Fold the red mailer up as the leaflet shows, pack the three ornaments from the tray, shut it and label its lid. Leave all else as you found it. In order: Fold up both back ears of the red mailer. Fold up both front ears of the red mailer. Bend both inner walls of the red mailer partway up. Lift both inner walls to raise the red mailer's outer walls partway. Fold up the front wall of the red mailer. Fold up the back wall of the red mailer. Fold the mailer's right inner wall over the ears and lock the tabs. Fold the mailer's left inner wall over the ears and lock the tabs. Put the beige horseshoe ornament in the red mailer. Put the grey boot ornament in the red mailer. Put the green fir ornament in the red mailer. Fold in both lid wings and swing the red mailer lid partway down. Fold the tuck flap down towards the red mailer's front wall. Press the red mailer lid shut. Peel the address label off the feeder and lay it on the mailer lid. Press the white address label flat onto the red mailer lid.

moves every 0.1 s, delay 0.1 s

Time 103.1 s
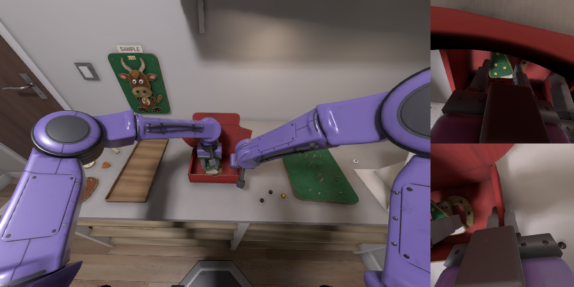C545 R526635347501590543600500497013e562521282 L494634347500600500600500497049e430550302 E500545

hold
hold
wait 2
L500493500
L500484500
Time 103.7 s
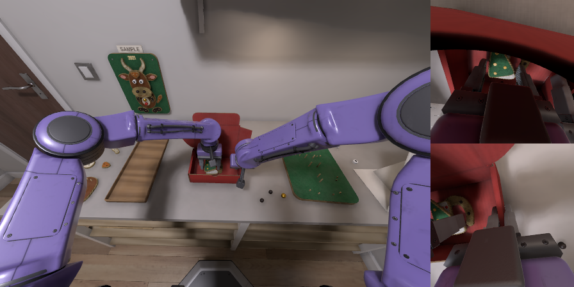C545 R526635347501590543600501497013e562521282 L494635347500600500600500497062e430550303 E500545

L500473500
L499467500
R501500502 L497463500e495486492
R501500505500499500500 L494464500500502500500e492487492
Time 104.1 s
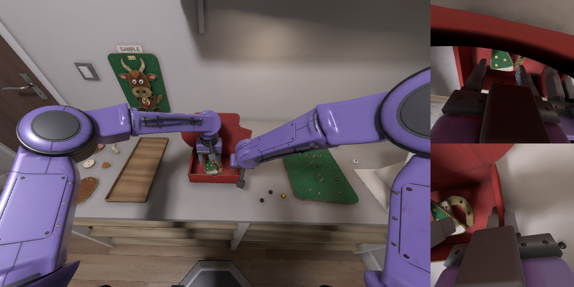C545 R526635347501590543600501497013e562521283 L494626347500600500600500497062e429546301 E500545

R502500508500498500500 L490467500500508501500e489490493
R502500510500498500500 L487471500501515501500
R503500509 L483475500501521501500
R502500508500499500500 L481477500501524501478
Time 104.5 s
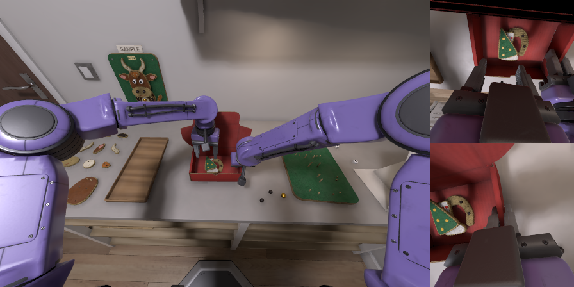C545 R527635349500590543600501499013e564522284 L491615347500600501599501488062e425542298 E500545

L479478500501525501500
R500500502500500500517 L477479500502526501500e477501493
L476479500502526501500e476503493
R500498499 L476479500502525501500e477503492
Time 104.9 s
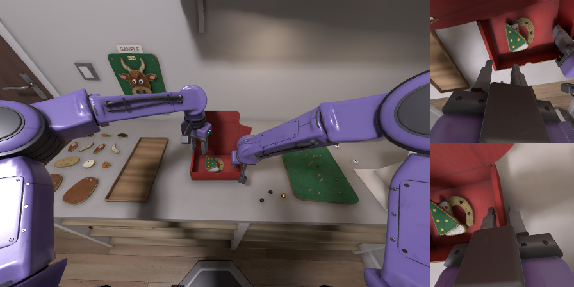C545 R527635351500590543600501500030e565523285 L484607347499600503591502458040e418540295 E500545

R499488496 L477479501501525501500e479502492
R499477492500499500500 L478479502501525501500e482503493
R501464490499495498500 L480479504501525501500e485504495
R503457490497490497510 L482479507501525501500e489504496
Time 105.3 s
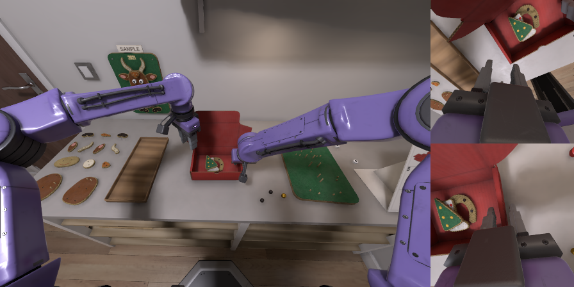C545 R527631350500590543600501500030e567522282 L475599347500600505572504431040e409541292 E500545

R506455494493480494500 L485480511500525501500e495504500
R508459498490471491500 L487481515498525501500e502505504
R510461502488465489500 L490482520497525501500e509505508
R511462504488463488500 L492483523497525501500e514505510
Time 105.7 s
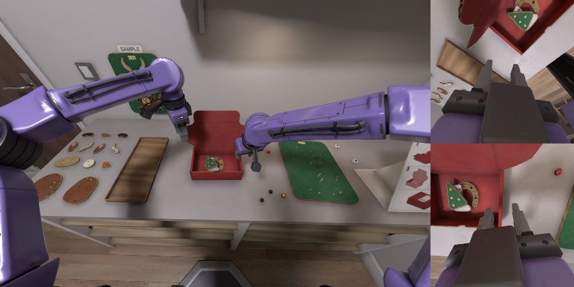C545 R529613348497594535596493527040e582521278 L468590352501600505544504410040e407543292 E500545

R510461505488462488500 L495484523497525501500e518505512
R510461505488462489500 L496487522497524501500
R508463509489462490500 L499491526498520501500
R508465514489462492500 L501496529499515501500
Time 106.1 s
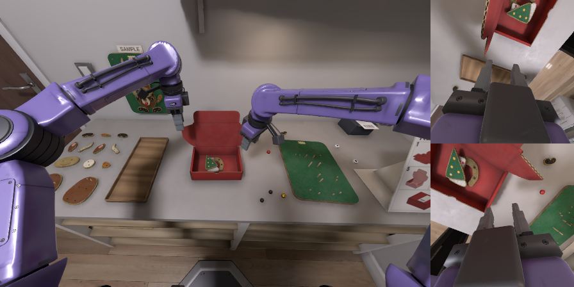C545 R533599350498598519571488569040e591527279 L467585360500600500513500401040e413545296 E500545

R506467521490462494500e487514520 L504501528500510500500
R505470526490462495500e481517525 L504504522501507500500
R502476532491464496500 L503504513501504500500
R499482535493468497500
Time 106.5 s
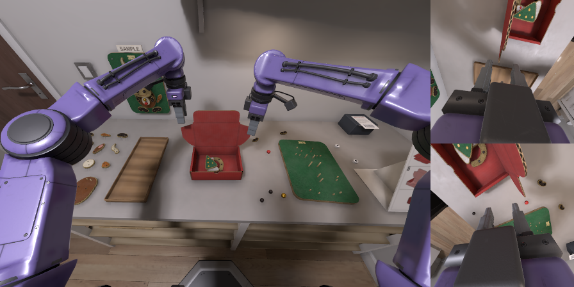C545 R535587357499600505529495595040e587531286 L467585369500600499500499400040e422548300 E500545

R495493534496476499500 L500500501
R493501529498485499500
R495505519500493500500
hold
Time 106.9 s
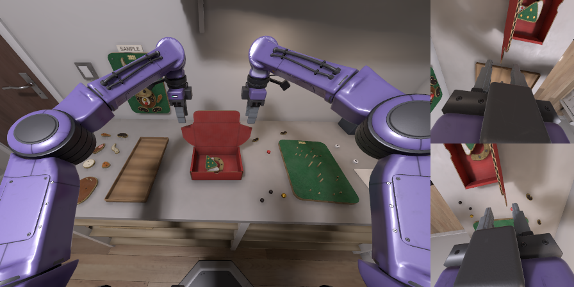C545 R534584368500600499502501600040e575538295 L468585370500600500499500400040e424548301 E500545

hold
hold
hold
hold
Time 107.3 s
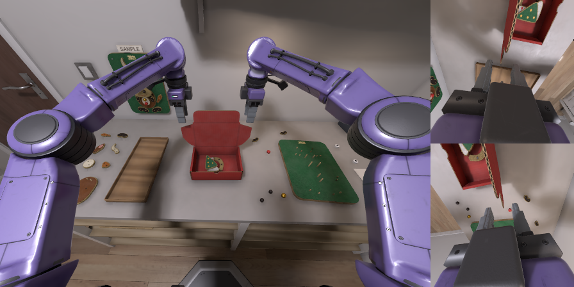C545 R533585370499600500500500600040e573540297 L468585370500600500500500400040e424548301 E500545

hold
R500500499
hold
hold
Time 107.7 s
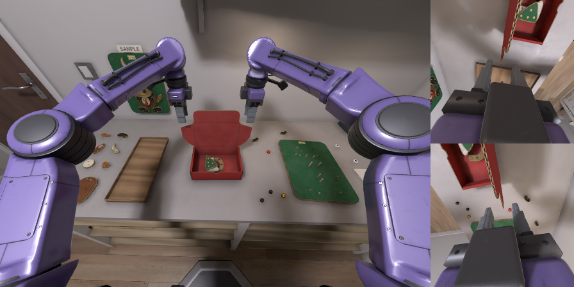C545 R533585370500600500501500600040e573540297 L468585370500600500500500400040e424548301 E500545

hold
R499506500 L501505500
R499512500 L501512500
R499521499 L502520500
R498525499 L502525500499500500500
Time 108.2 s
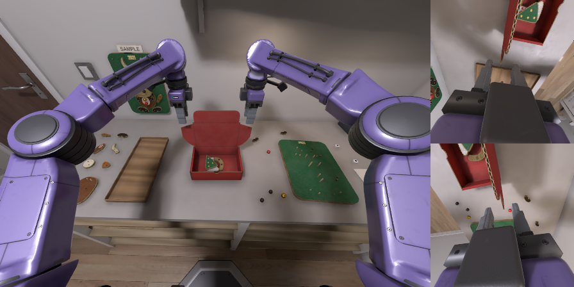C545 R533587370500600500501500600040e573540297 L468587370500600500500500400040e424549301 E500545

R498523499499500500500 L503523500
R499518500499500500460 L503518500500500500460e497509503
R500510500 L502510500e497508502
hold
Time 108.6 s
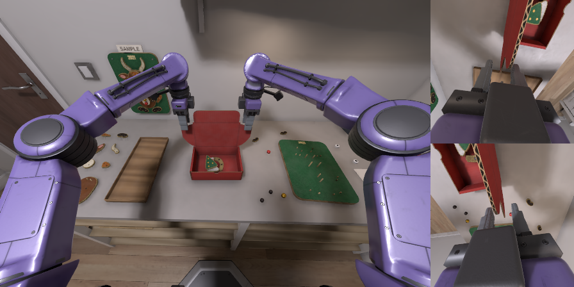C545 R533595370500600499501501600022e575542297 L469595370500600499500499400029e422552302 E500545

hold
R500501499500502500500 L500501499500498500500
R499501497500512500500e503498499 L500501497499489500500
R499501494500524500500 L500500494499477500500
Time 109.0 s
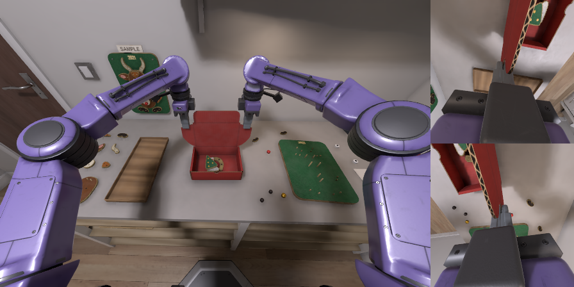C545 R533596370500600499501501600002e575542298 L469596370500600500500500400002e422553302 E500545

R497501491500536500500 L502500491500464500500
R496501489500544500500 L504500489500455500500e495486493
R493501489500550500500 L506500488500450500500e498485493
R491501489500554499500 L508500489499447500500e502484493
